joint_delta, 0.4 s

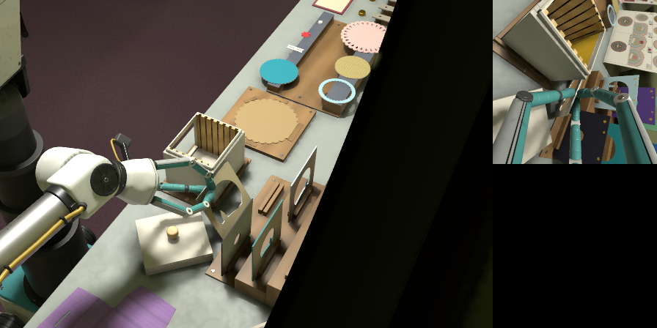R joints 45 49 -79 131 -157 44 -97, 399 61 88, 48 64 -61, 83 -9 55, 0, tips 0 -5 199, 3 5 199, -7 5 198. Torso joints 420. Base. Camera 742 -569 978, -26 61 -75, 91 41 1

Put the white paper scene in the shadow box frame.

R616506464441747461422499t500511495i488490494m509494496 B500500500
